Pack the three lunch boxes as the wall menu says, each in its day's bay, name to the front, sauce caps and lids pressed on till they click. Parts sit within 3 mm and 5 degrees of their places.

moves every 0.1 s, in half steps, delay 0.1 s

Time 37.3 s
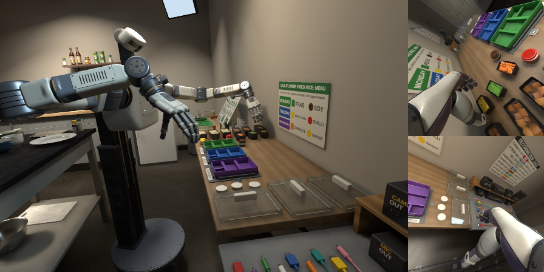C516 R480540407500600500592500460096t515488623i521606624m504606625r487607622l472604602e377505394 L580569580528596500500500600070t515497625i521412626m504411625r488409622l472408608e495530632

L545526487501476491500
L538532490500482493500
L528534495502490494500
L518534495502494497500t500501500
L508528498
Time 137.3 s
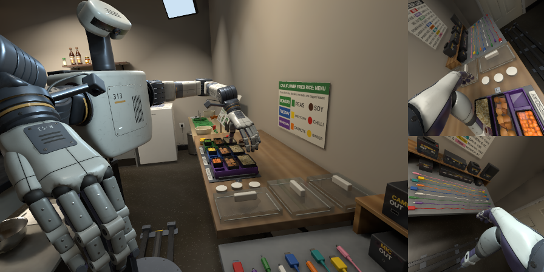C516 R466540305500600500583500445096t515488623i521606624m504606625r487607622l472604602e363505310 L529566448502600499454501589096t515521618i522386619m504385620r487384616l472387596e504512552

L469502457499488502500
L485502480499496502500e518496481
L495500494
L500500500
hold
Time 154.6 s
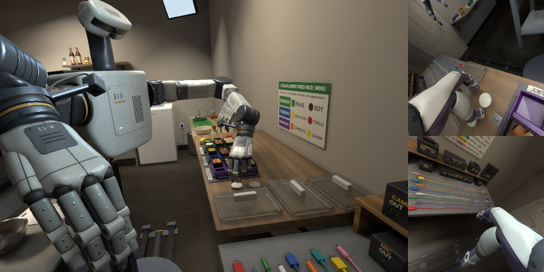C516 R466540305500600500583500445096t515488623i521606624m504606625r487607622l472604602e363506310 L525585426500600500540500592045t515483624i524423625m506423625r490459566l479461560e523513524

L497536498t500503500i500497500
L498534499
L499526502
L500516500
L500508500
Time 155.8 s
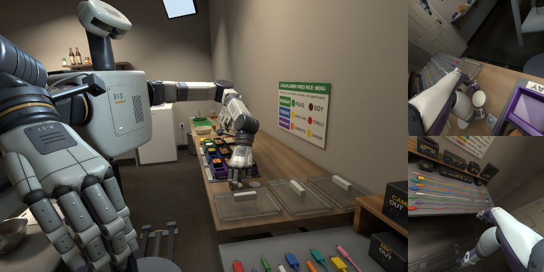C516 R466540305500600500583500445096t515488623i521606624m504606625r487607622l472604602e363506310 L525594426500600500539500592044t515483625i524423625m506423625r490459566l479461560e524517522

Lt500496500i500505500m500505500
Lt500496500i500505500m500505500
Lt500501500i500499500m500505500
Lt501491498i500503499m500503499r500500499l500500499
Lt502474493i499512497m500510496r500500497l500500498
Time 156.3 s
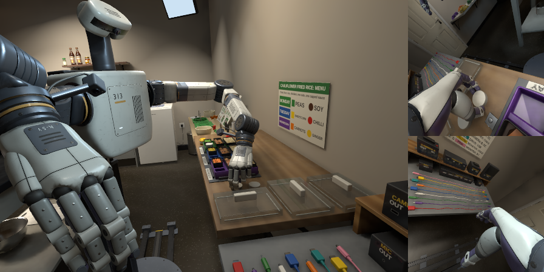C516 R466540305500600500583500445096t515488623i521606624m504606625r487607622l472604602e363506310 L525593426500600500539500592037t515481625i524428625m506430626r490459566l479461560e524517522

Lt504460485i498519495m500517493l501500497
L500492500r500500497
L500478500t504462485i497520494m499519492r500500497l501499497
L500456507t504462485i497521494m499520492e495476514
L501436520t504461484r500500497l500500498e490464525
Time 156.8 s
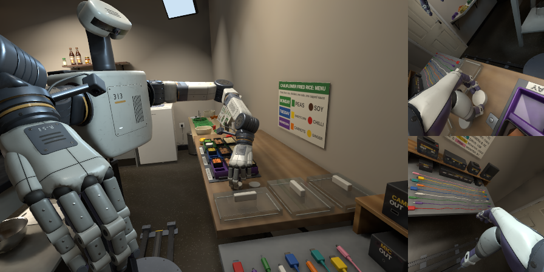C516 R466540305500600500583500445096t515488623i521606624m504606625r487607622l472604602e363506310 L525592426500600500539500592032t515476624i524429625m506429625r490459563l480461557e523516523

L501432544t504460483i497522493m499521491r500500497l500500498
L502442574500498500500t505458481i497523493m499522491l500500498
L506460597500496500500r500499497l500499498
L507478607500494500500l500499498
L505490608502494501500
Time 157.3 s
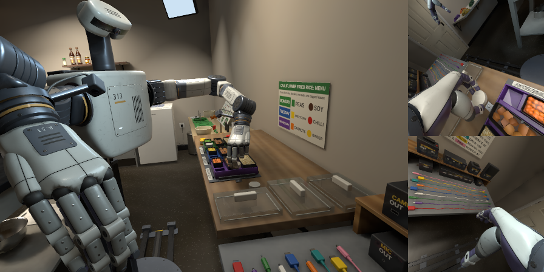C516 R466540305501600500583500445096t515488623i521606624m504606625r487607622l472604602e363506310 L526576443500600499537500593032t515476624i524429625m505430625r491459558l479460553e512510543

L504496610502494501500r499499498l500499499
L504500610501494503500
L506500611501494503500
L506500611502494501500
L506500611502492501500
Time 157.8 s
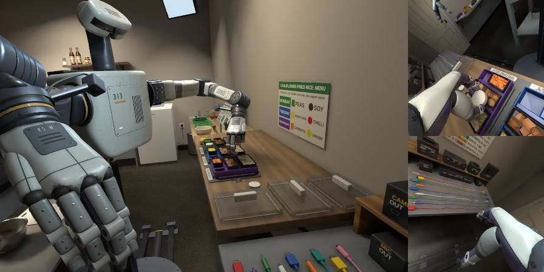C516 R466540305501600500583500445096t515488623i521606624m504606625r487607622l472604602e363506310 L528575470499600499532501595032t515476624i524429625m505430625r490458556l478459551e495512559

L505500608500492500500
L507500609500494500500
L507500609502494501500
Re501500498 L507500609502494501500e444508522
L505502608502494501500e447510517
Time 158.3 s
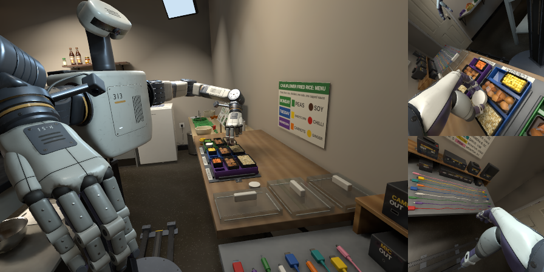C516 R466540305501600500583500445096t515488623i521606624m504606625r487607622l472604602e363506310 L530575499499600499526501597032t515476624i524429625m505430625r490458556l478459551e476512569

L506500611501492503500t504459482r500499500l500499499e455508513
L506500611501492503500e462502510
L506502611502494501500e471502507
L504502610502494501500e478504504
L506500611502494501500
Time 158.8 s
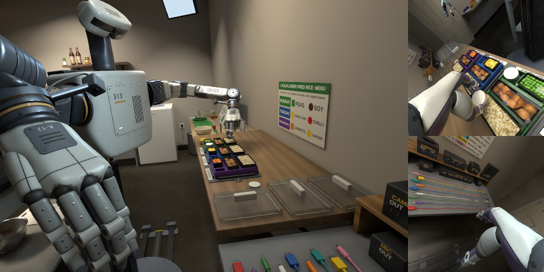C516 R466540305501600500583500445096t515488623i521606624m504606625r487607622l472604602e363505310 L531575529498600499520502598032t515476624i524429625m505430625r490457556l478458551e464514573

L506500611500494500500
L507502609
L507504607502496501500
L507508602
L507512585503498499500
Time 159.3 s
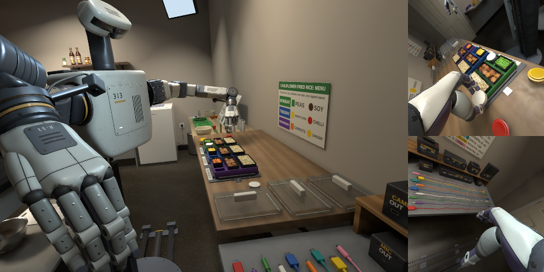C516 R466540305500600500583500445096t515488623i521606624m504606625r487607622l472604602e363505310 L533575558498600498515502599032t515476624i524429625m505430625r490457556l478458551e464513573

L505516559
L502516533
L501508513
hold
hold
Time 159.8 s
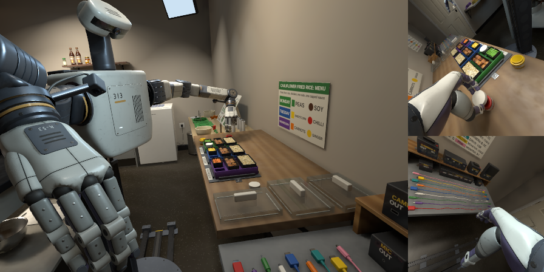C516 R466540305500600500583500445096t515488623i521606624m504606625r487607622l472604602e363505310 L534579572498600499514502599032t515476624i524429625m505430625r490457556l478458551e469513571

hold
L503512502
L506526502502502501500
L504532501
L503530499t503459482
